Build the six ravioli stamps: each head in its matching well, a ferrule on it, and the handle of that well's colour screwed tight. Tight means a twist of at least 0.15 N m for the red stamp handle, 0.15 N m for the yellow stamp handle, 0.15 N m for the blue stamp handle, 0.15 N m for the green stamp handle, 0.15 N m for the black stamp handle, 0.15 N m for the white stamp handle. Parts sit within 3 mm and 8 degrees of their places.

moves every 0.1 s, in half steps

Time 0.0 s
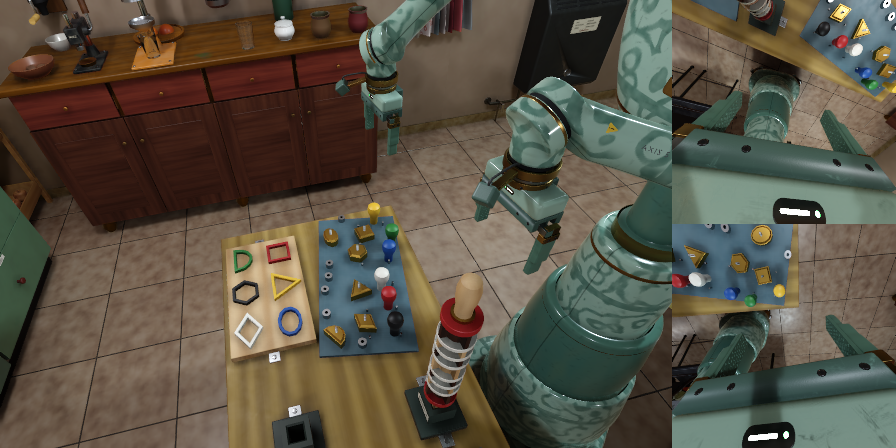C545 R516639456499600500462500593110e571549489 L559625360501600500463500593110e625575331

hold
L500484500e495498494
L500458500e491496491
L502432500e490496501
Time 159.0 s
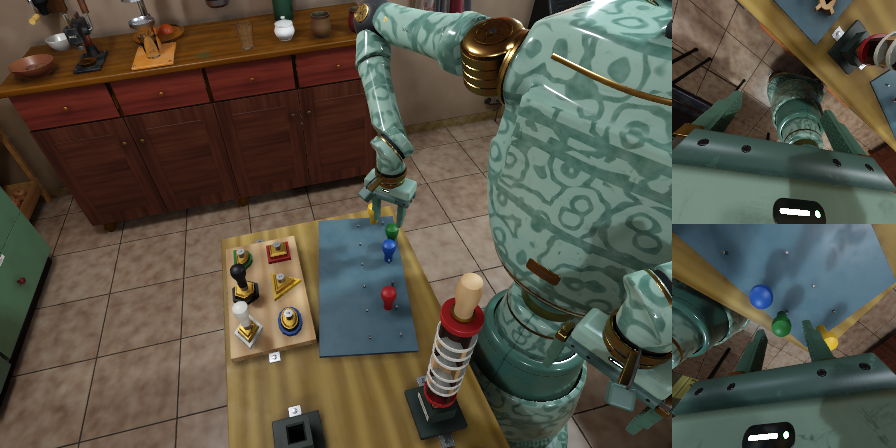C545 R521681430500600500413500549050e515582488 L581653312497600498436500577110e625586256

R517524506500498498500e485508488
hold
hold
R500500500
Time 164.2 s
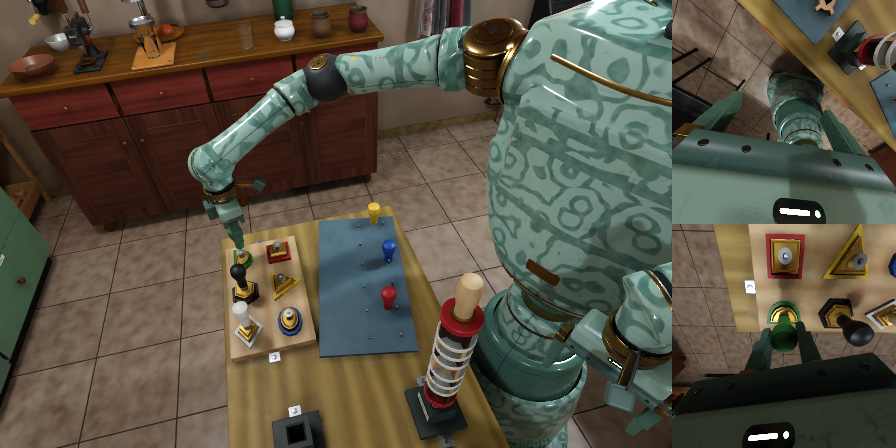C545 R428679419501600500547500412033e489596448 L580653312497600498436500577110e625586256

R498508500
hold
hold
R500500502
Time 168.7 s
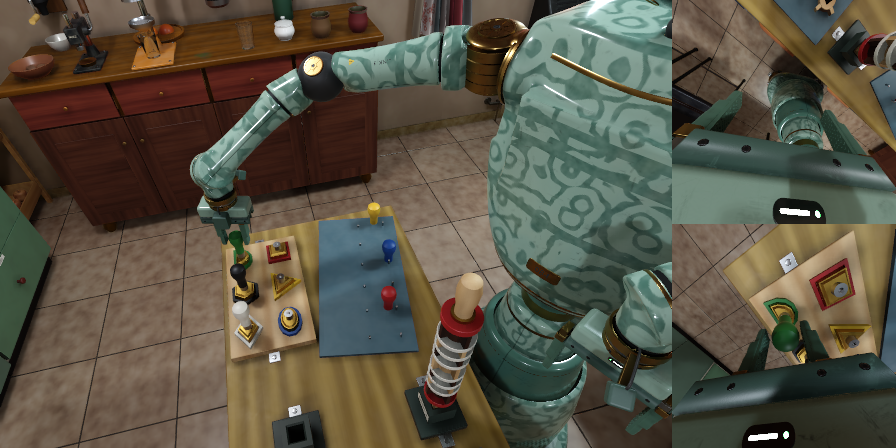C545 R428682419499600500600501494047e487592442 L581653312497600498436500577110e625586256

hold
hold
R500498500500490500500
R500498500500450500500
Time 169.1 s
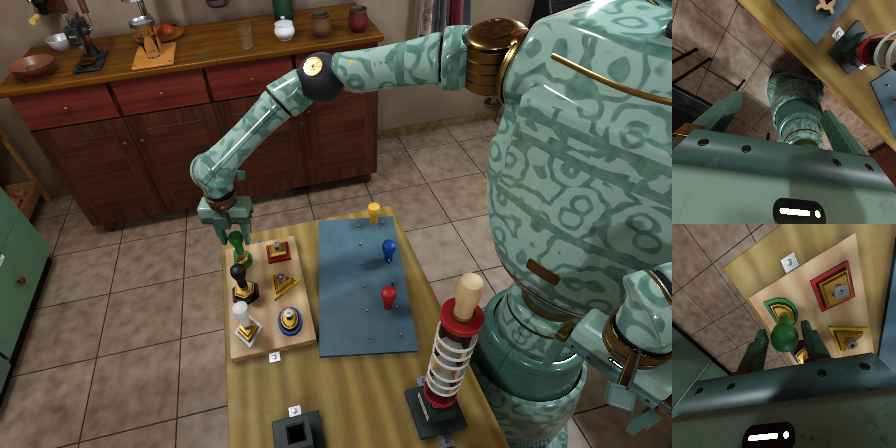C545 R428682419500600500600500502047e487592442 L581653312497600498436500577110e625586256

R502500500500408498500
R502500502500388500500
R500498502500386500500
R500498502500386500500
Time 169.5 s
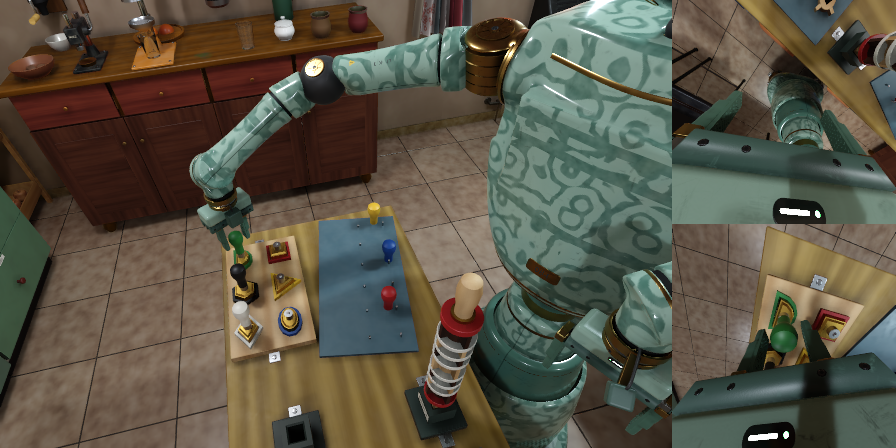C545 R428682419500600500565500576047e487594443 L581653312497600498436500577110e625586256

R502500502500386500500e500502504
R502498502500386500500
R500498500500384500500
R500500500500384498500
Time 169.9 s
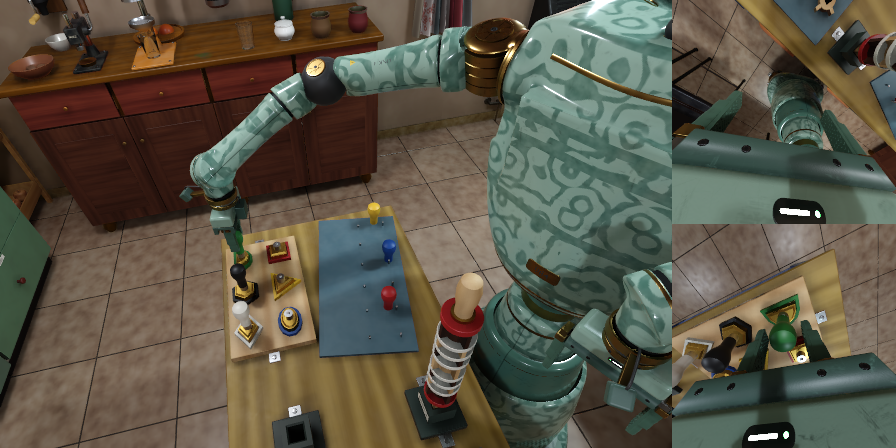C545 R428682419500600500484500599047e488595444 L581653312497600498436500577110e625586256

R502500500500386498500
R502498500500386500500e500502504
R500498502500384500500
R500500502500384500500
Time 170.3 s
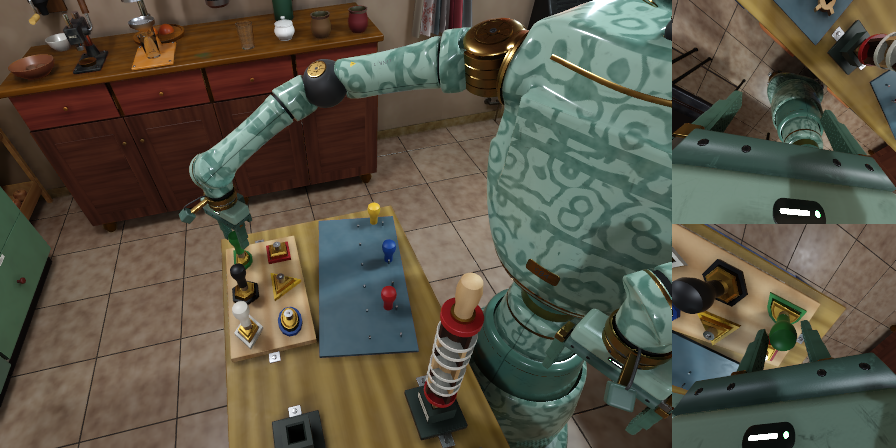C545 R428682419500600500419500559047e488596445 L581653312497600498436500577110e625586256

R502500500498386500500
R502498500498386500500e500502504
R500498500500386500500
R500500500500386500500
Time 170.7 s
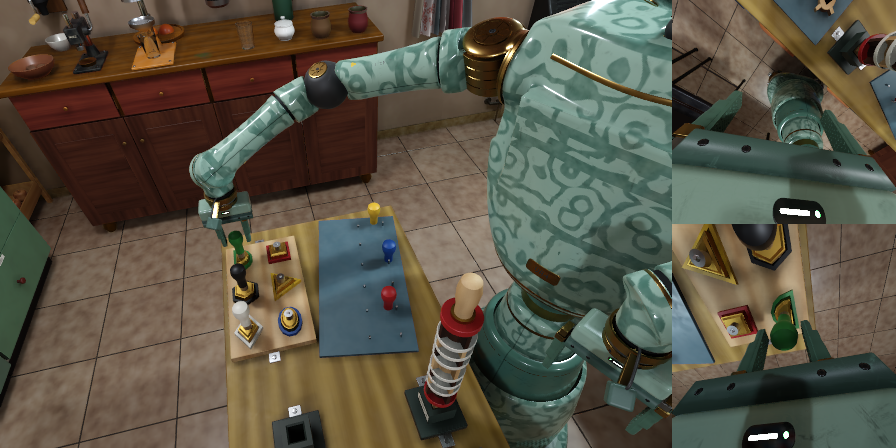C545 R428682419500600500403500476047e488597445 L581653312497600498436500577110e625586256

R502500500500386500500
R500500502500386500500
R500500500500386500500e502500500
R500500500500384500500
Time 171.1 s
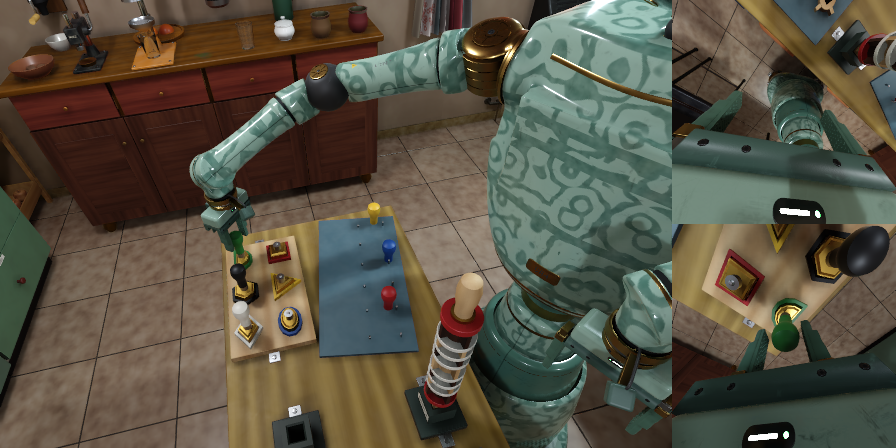C545 R428682419500600500466500406047e489599446 L581653312497600498436500577110e625586256

R500498500498394500460
R502500502498434500460
R502500502500476500467
hold
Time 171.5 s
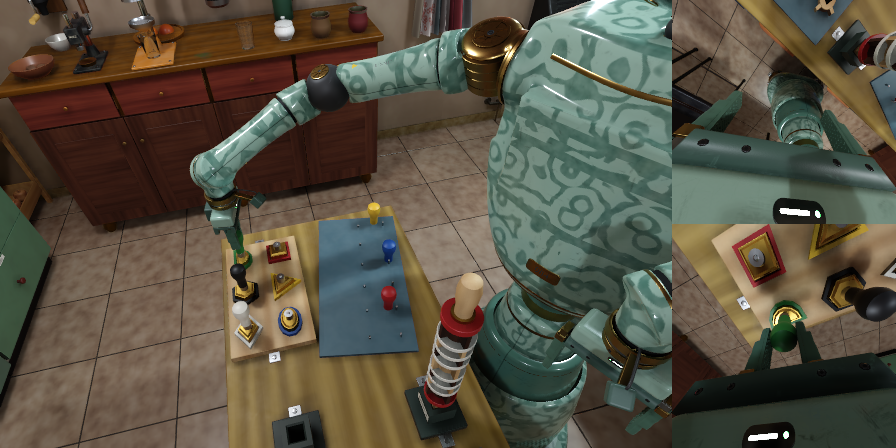C545 R428682419500600500507500400033e489600446 L581653312497600498436500577110e625586256

R500500500500508500500
R500500500500550500500
R500500500500596500500
R500500500500614500500e496490496
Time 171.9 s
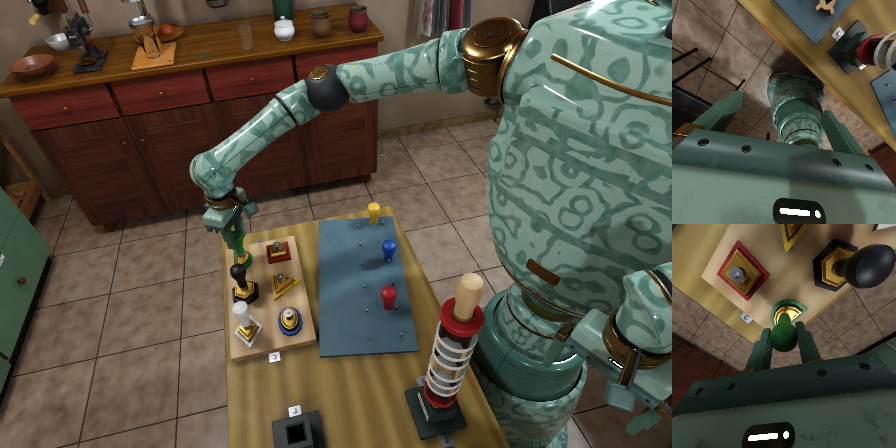C545 R428682419500600500459500409033e489599446 L581653312497600498436500577110e625586256

R500500500500616500500
R500500502502618500500
R500500502502618500500
R500500502502618502500
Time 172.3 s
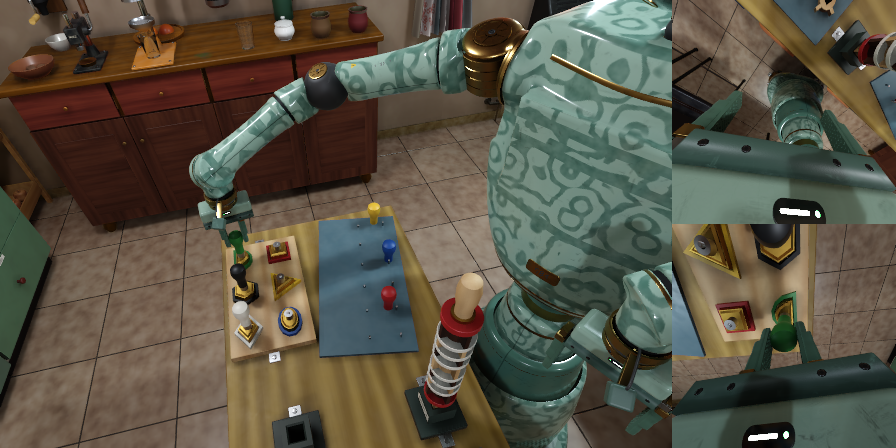C545 R428682419500600500403500475033e489598445 L581653312497600498436500577110e625586256

R500500502502618502500e498492496
R500500500500616500500
R500502500500616500500
R500502500500618502500
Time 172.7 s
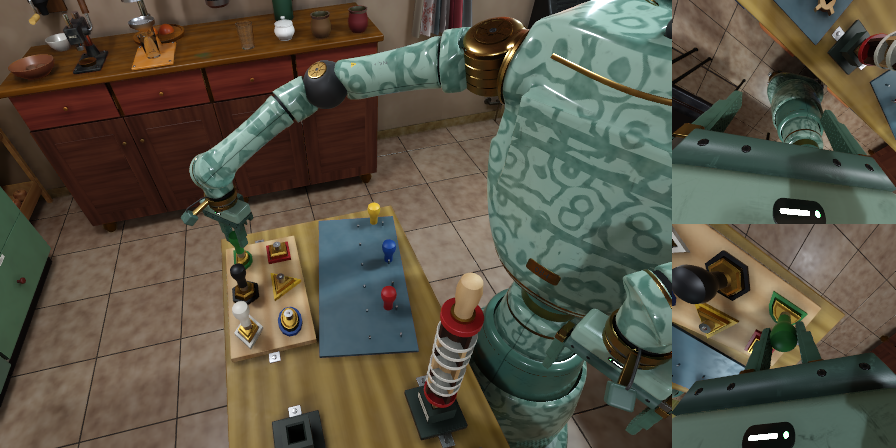C545 R428682419500600500420500560033e488597445 L581653312497600498436500577110e625586256

R500502502502618502500e498490496
R498502502502618500500
R498502502502618500500
R500500504502616502500
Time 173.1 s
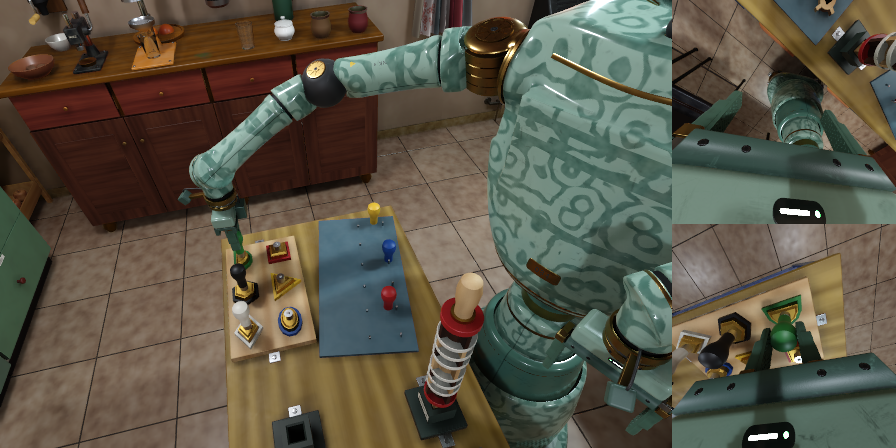C545 R428682418500600499497501600033e488596444 L581653312497600498436500577110e625586256

R500500504502616502500
R500500504502618500500e495490494
R500500504502618500500
R502500504502616500500
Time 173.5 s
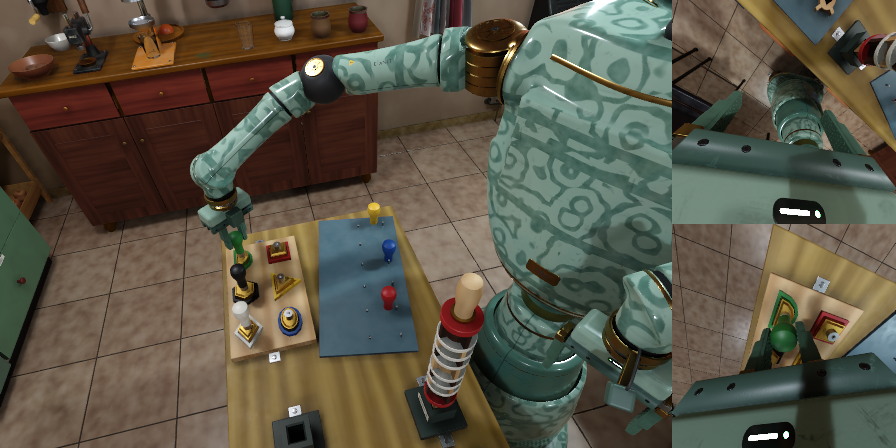C545 R428682419499600499569501573033e487594444 L581653312497600498436500577110e625586256

R502500504502616498500
R502500502502616498500e497492488
R502500502502610498500
R502500500500568500500
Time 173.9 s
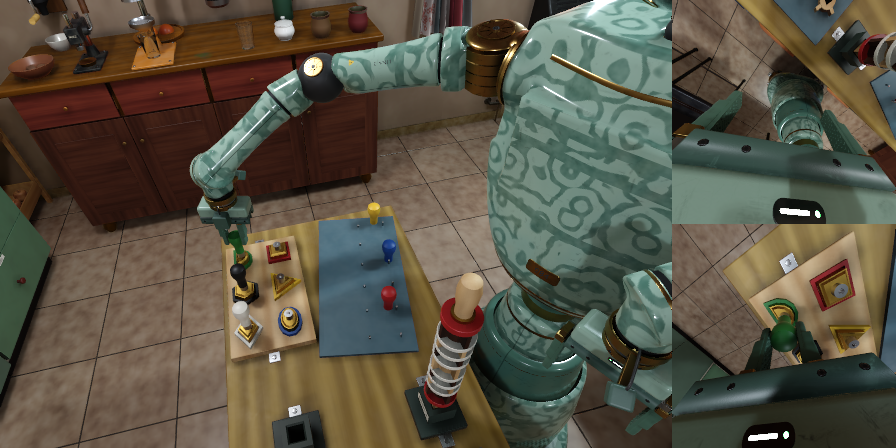C545 R428683419500600500599500489033e487592442 L581653312497600498436500577110e625586256

R504500500500522500500
hold
R502500502500500498500
hold
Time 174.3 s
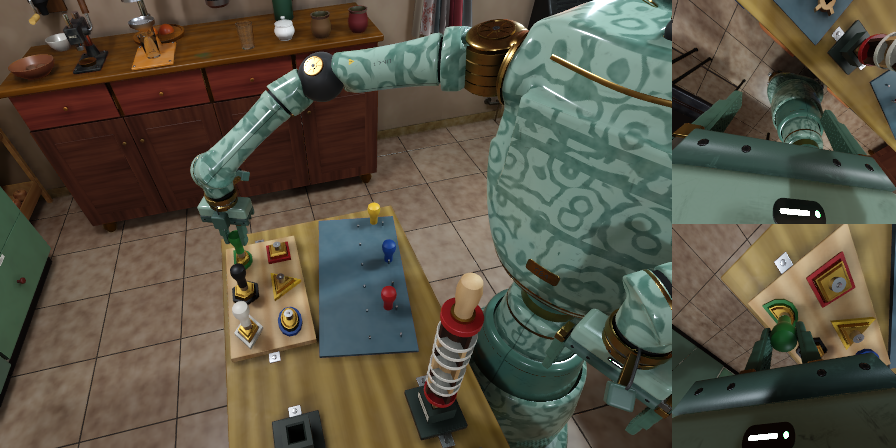C545 R428683419499600500599501484033e487592443 L581653312497600498436500577110e625586256

hold
R502500500500500498514
hold
hold
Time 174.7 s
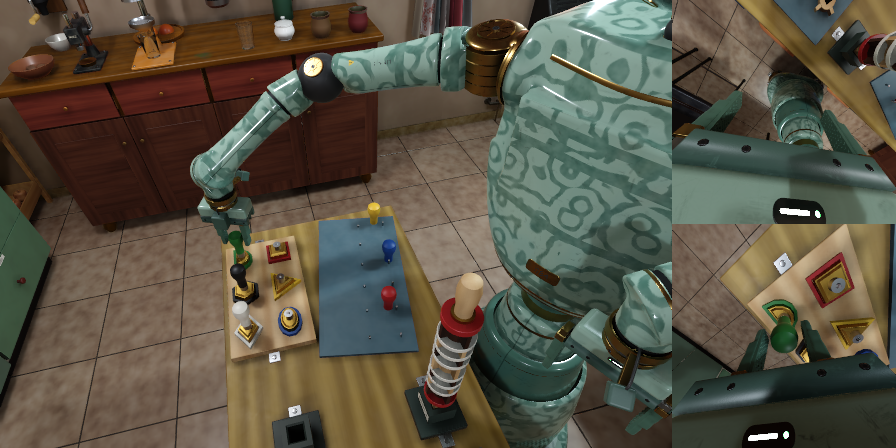C545 R428683419500600500599500484047e487592442 L581653312497600498436500577110e625586256

hold
R500498500500492500500
R500498500500454500500
R500498500500414500500
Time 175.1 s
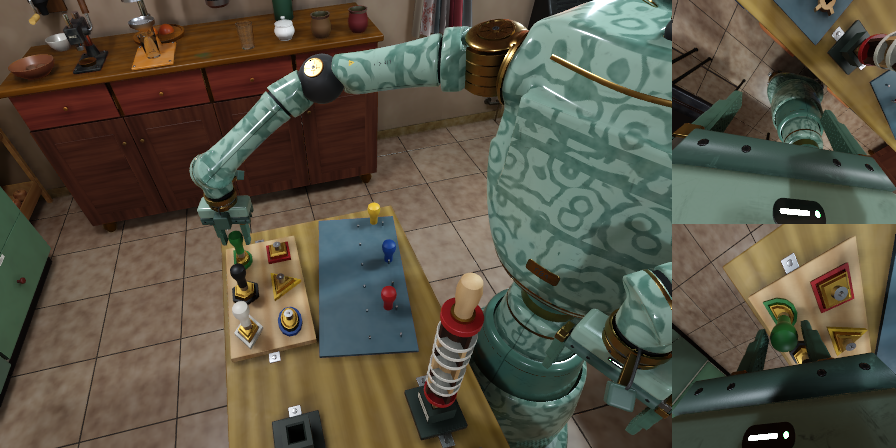C545 R428683419500600500600500499047e487593442 L581653312497600498436500577110e625586256

R502500502500396500500e502502504
R502500502500392500500
R500498500498392500500
R500498500500392500500
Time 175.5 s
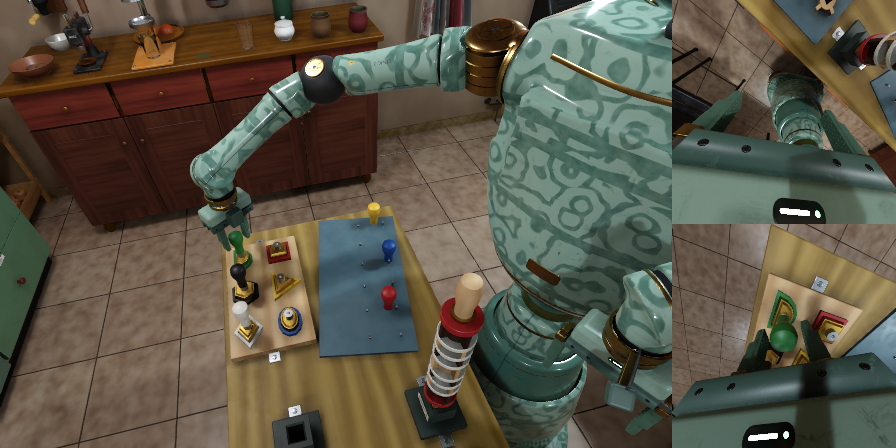C545 R428683419500600500561500579047e487594443 L581653312497600498436500577110e625586256

R500498502500394500500
R502498500500392500500e500502502
R502500500500392500500
R500498500500392500500
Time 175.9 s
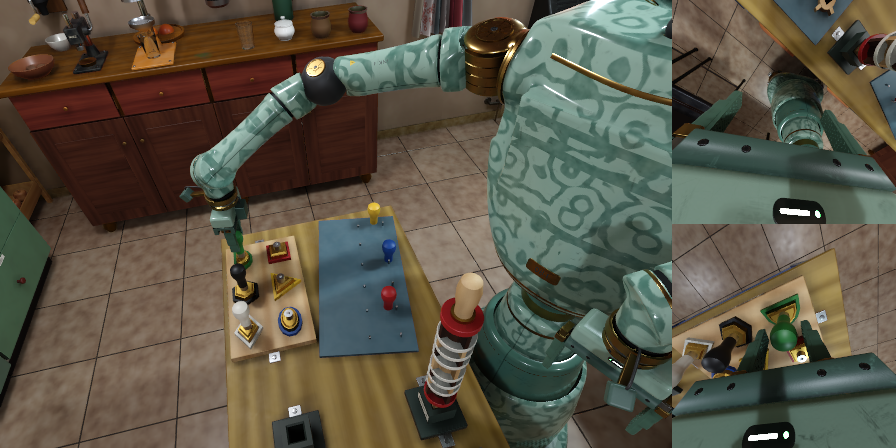C545 R428682419500600500484500599047e488595444 L581653312497600498436500577110e625586256

R500500502500392500500
R502500502500392498500
R502498500500392498500e500502500
R500498500500392500500
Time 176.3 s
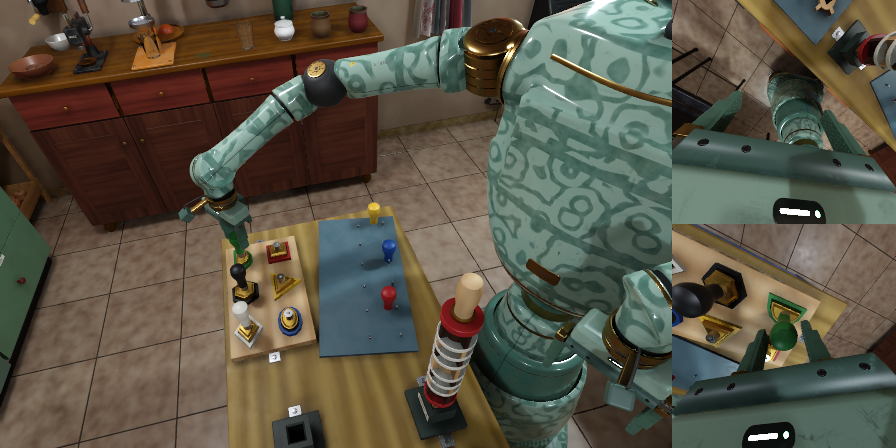C545 R428682419500600500423500564047e488596445 L581653312497600498436500577110e625586256

R500498500498392500500
R502500500500394500500
R500500500500392500500
R500500500500392500500e500502498
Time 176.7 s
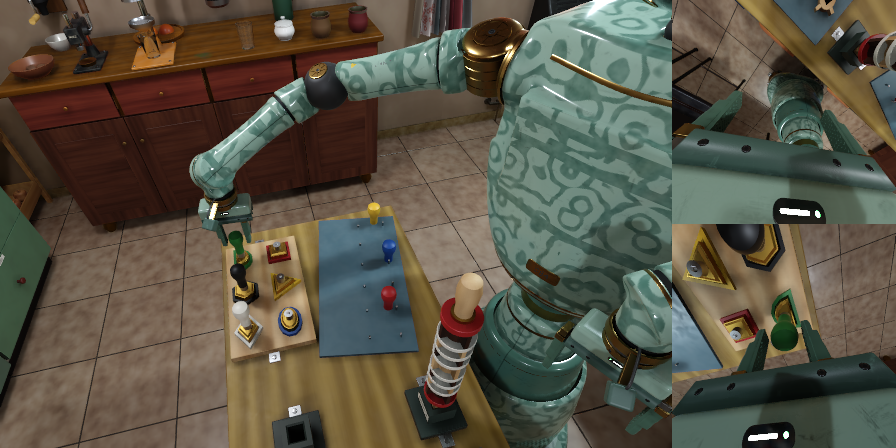C545 R428682419500600500403500476047e489598445 L581653312497600498436500577110e625586256

R500500500498394500500
R500498500498394500500
R502500502500392500500
R502500500500392500500
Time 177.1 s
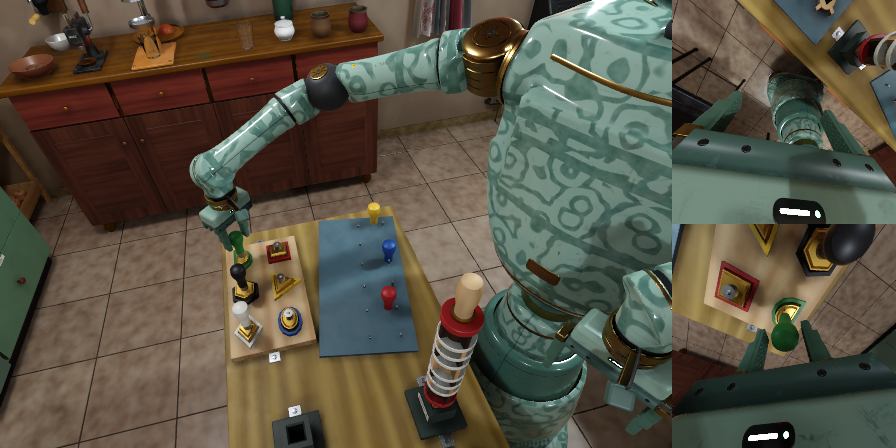C545 R428682419500600500451500413047e489599446 L581653312497600498436500577110e625586256

R500498500500392500500e500500500
R500498500500400500460
R500500500500440500460
R502500502500480500467
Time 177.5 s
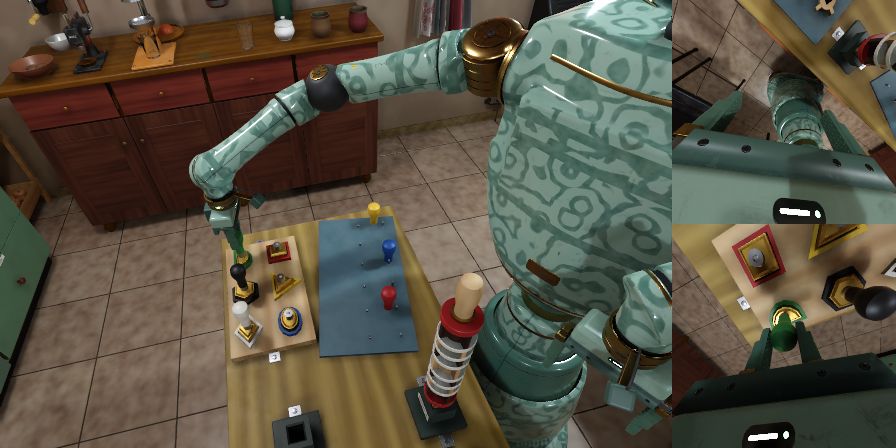C545 R428682419500600500507500400033e489599446 L581653312497600498436500577110e625586256

hold
R500500500498508500500
R500500500500550500500
R500502500500594500500
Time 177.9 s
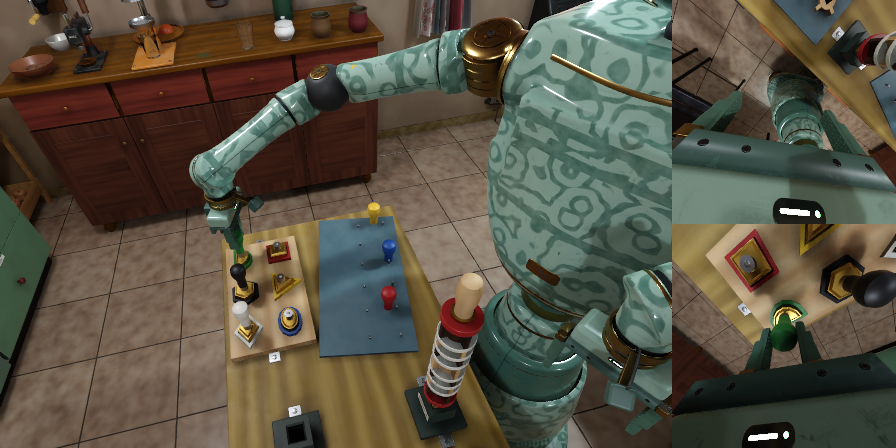C545 R428682419500600500491500400033e489599446 L581653312497600498436500577110e625586256

R500502500500614500500
R502502500500618500500e498492498
R500502502500618502500
R500502502502616500500
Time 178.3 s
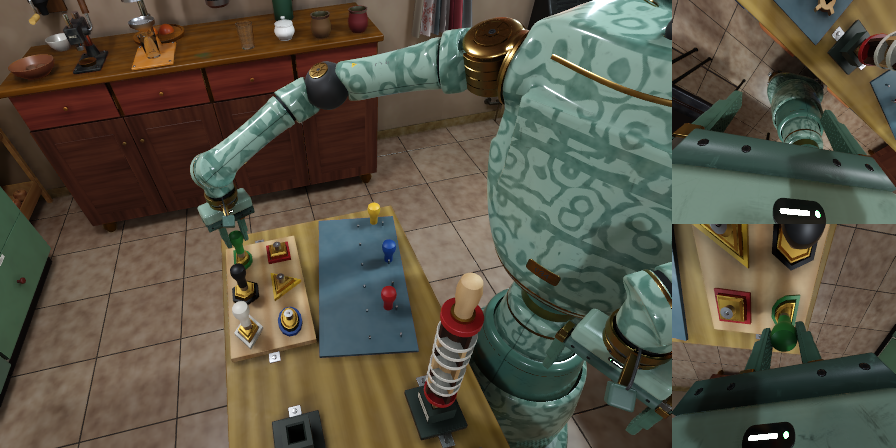C545 R428682419500600500417499444033e489598446 L581653312497600498436500577110e625586256

R500502502502616500500
R500502502502618500500e500492496
R502502502500618500500
R500502502500616500500
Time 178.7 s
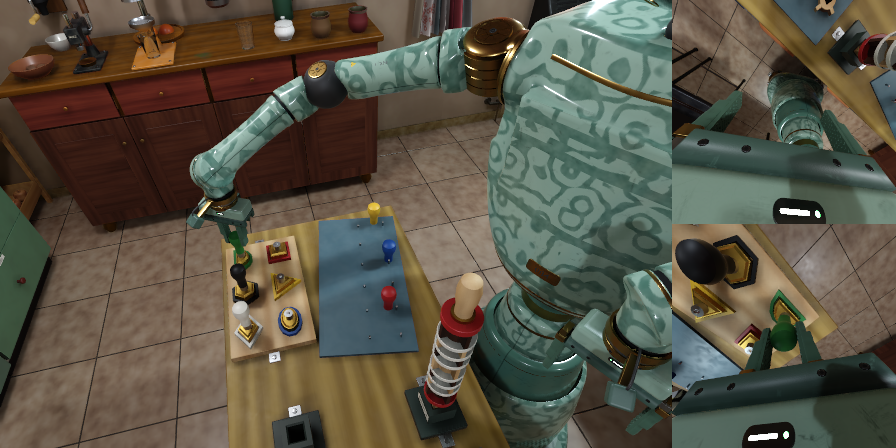C545 R428682419500600500408500540033e488597445 L581653312497600498436500577110e625586256

R500502502502616500500
R500502502502616500500e497492494
R500502502502618500500
R500502502502618500500
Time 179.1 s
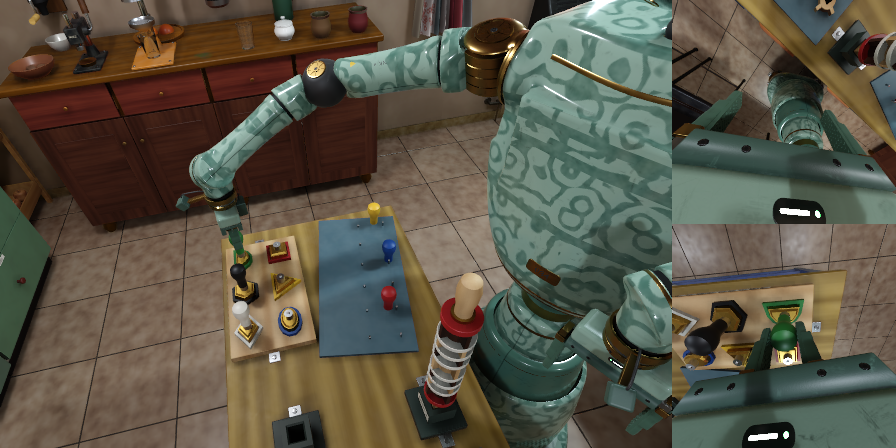C545 R428682419501600500474500596033e488596444 L581653312497600498436500577110e625586256

R500502502502616502500
R500502502502616502500e498490496
R500502504500618500500
R500502504502618500500
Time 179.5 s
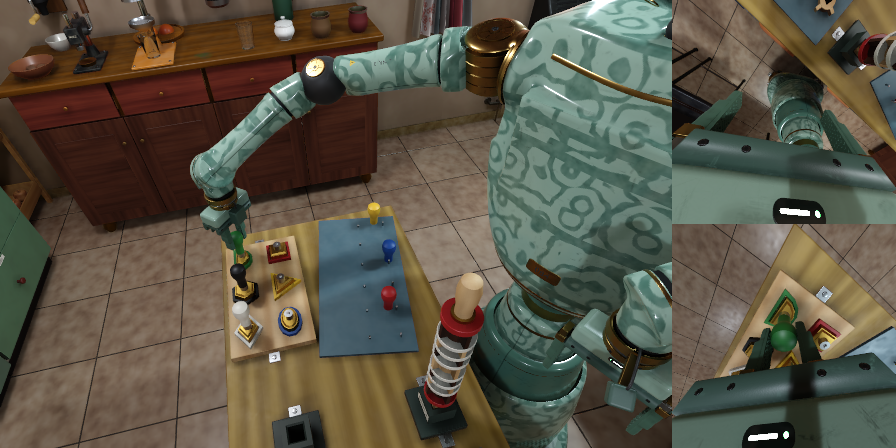C545 R428682419500600499549501587033e487594444 L581653312497600498436500577110e625586256

R500502502502618500500
R502502502502608500500e497490492
R502502502502566500500
R502502502502524498500
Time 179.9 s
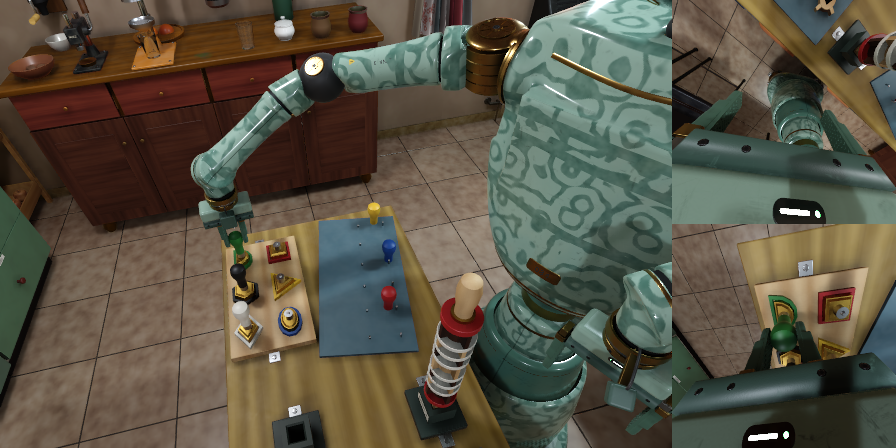C545 R428683419499600499595501532033e487592443 L581653312497600498436500577110e625586256

R502502502502504498500
hold
R502502502502506500500
R502502502502548498500
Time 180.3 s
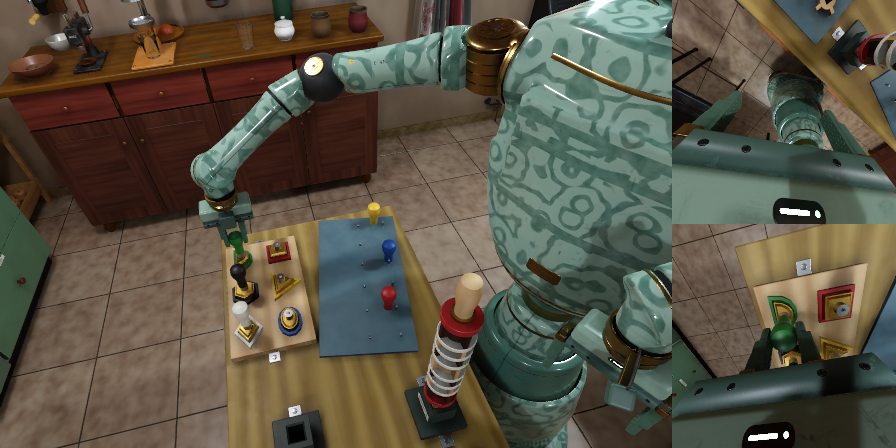C545 R428683419499600500597501523033e487592443 L581653312497600498436500577110e625586256

R502502502502584498500
R502502502500564498500
R502502502500524500500
hold
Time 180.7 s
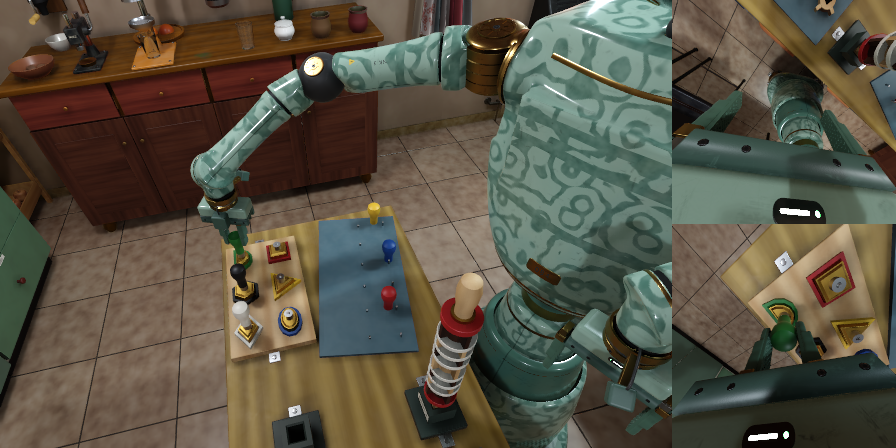C545 R428683419499600500599501485033e487592442 L581653312497600498436500577110e625586256

hold
R502500502502498498514
hold
hold
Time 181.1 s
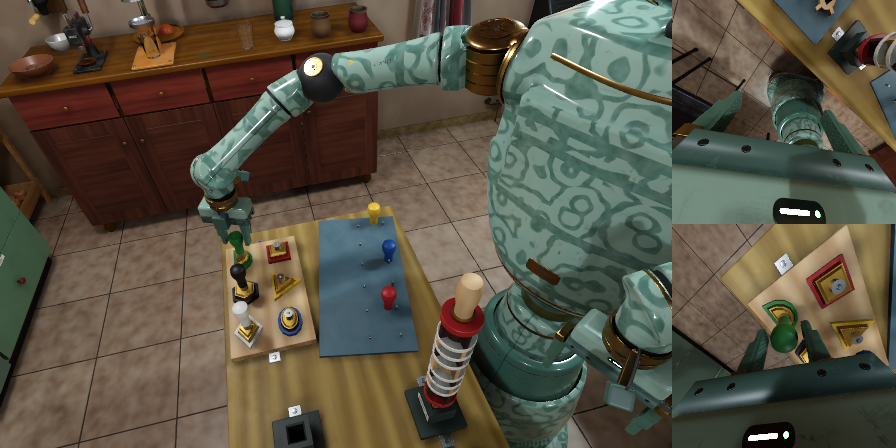C545 R428683419500600500599500486047e487592442 L580653312497600498436500577110e625586256

hold
R500500498498492500500
R500500500498450500500
R500498502500406500500
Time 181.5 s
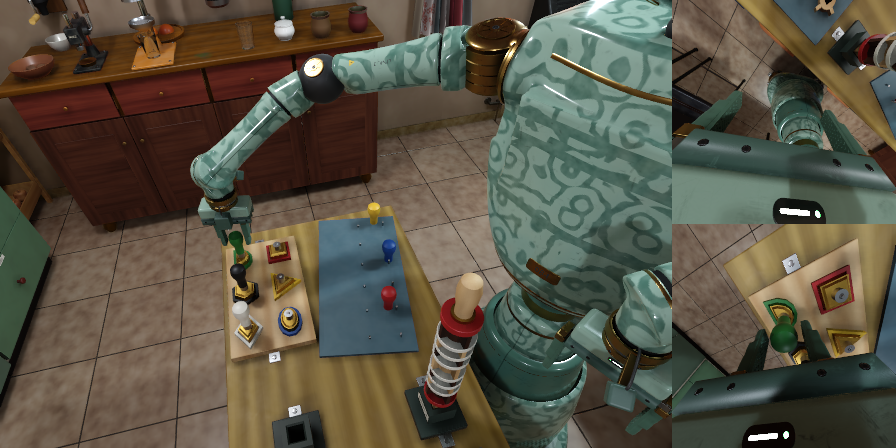C545 R428683419500600500599500512047e487593443 L581653312497600498436500577110e625586256

R500498500500386500500e500502502
R502498500500384500500
R502498500500382500500
R500498502500382500500
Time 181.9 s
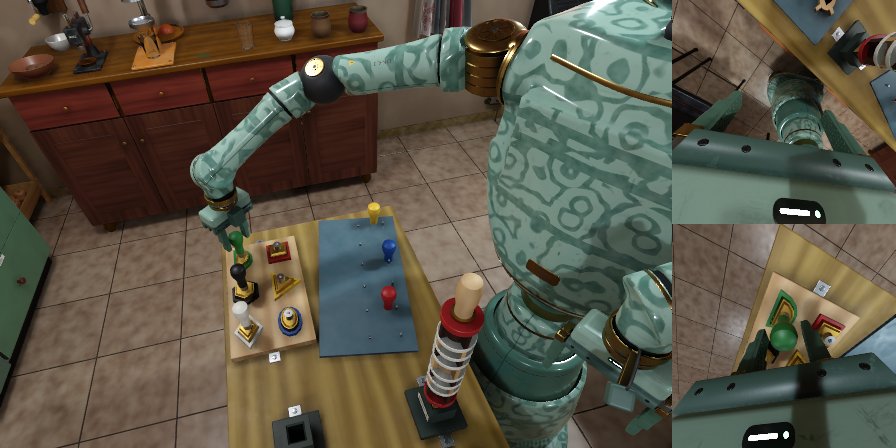C545 R428683419500600500562500579047e487594444 L580653312497600498436500577110e625586256

R500500502500384500500
R500500500500384500500
R502500500500384500500e498502498
R502498502500384500500
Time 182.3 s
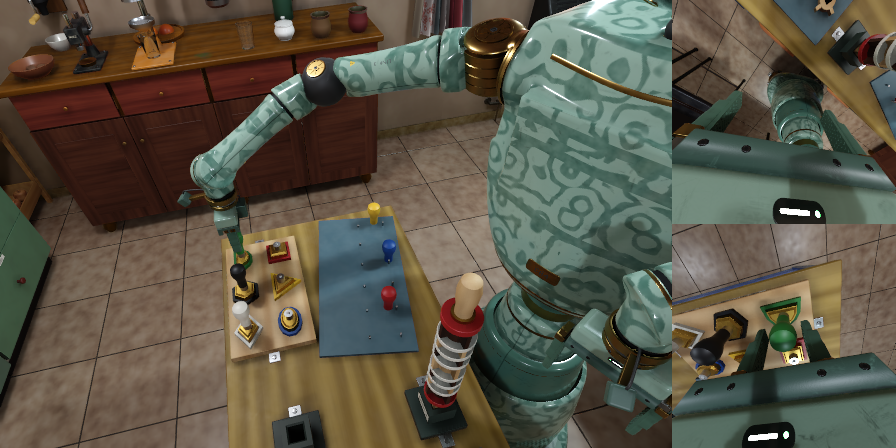C545 R428683419500600500478500597047e488595445 L581653312497600498436500577110e625586256

R500498500500382500500
R502500502500382498500
R500500500500382500500
R500500500500384500500
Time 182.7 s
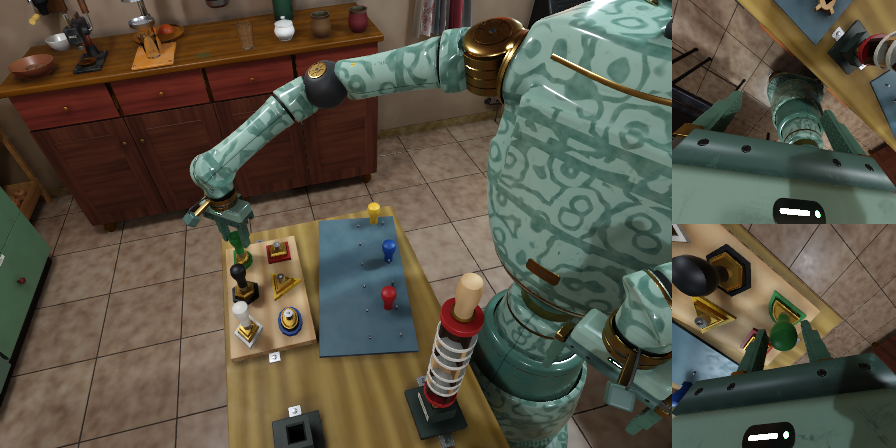C545 R428683419500600500410500543047e488597445 L581653312497600498436500577110e625586256

R502498500500384500500e500502500
R502498500500384500500
R500498500500382500500
R500500500500384500500
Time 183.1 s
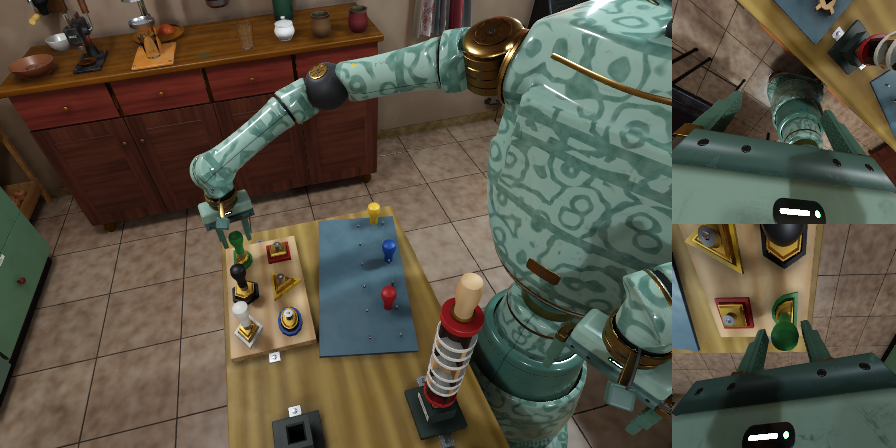C545 R428682419500600500415500447047e489598445 L581653312497600498436500577110e625586256

R500500500498382500500
R500500500498382500500e500500502
R500500502500384500500
R500498500500392500460
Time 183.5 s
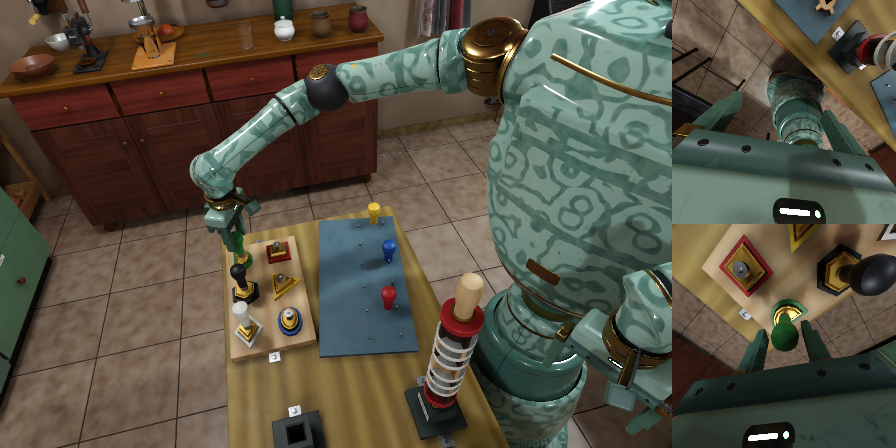C545 R428682419500600500478500402047e489599446 L581653312497600498436500577110e625586256

R502500500500432500460
R502500500500476500467
hold
R500500500500508500500
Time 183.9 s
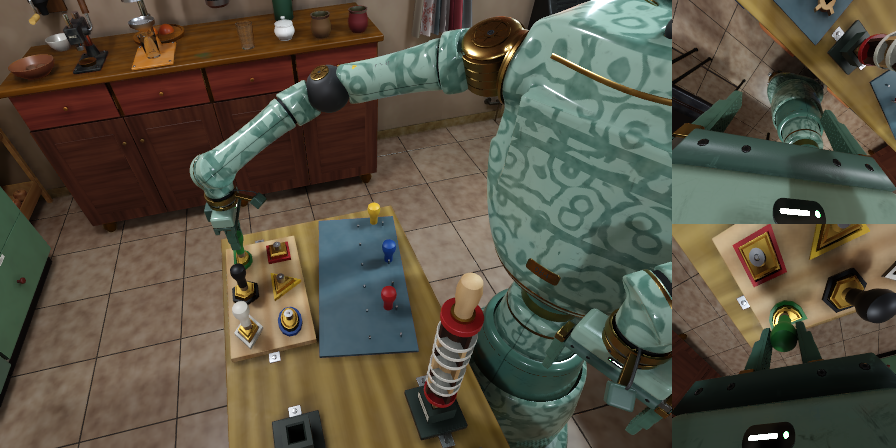C545 R428683419500600500507500400033e489600446 L581653312497600498436500577110e625586256

R500500500500550500500
R502500500500594500500
R502500500500614500500e498492500
R500500502500618500500
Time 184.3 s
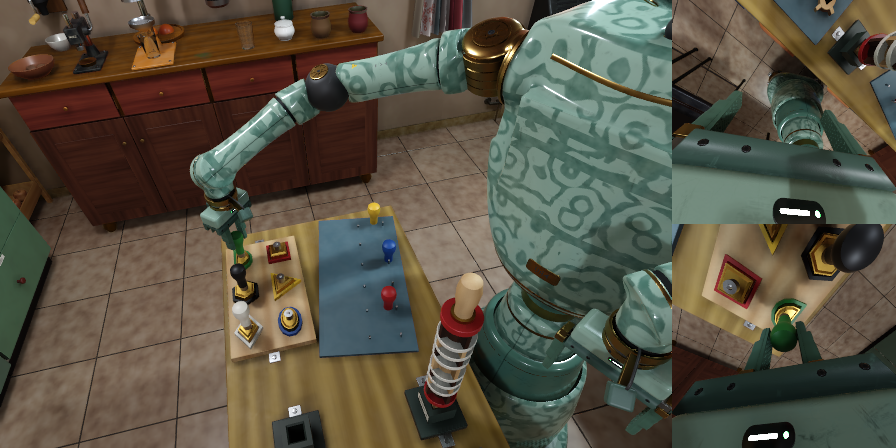C545 R428683419500600500441500419033e489599446 L581653312497600498436500577110e625586256

R500500502500616500500
R500500502502616500500
R500500502502618500500e497490494
R500500502502618500500
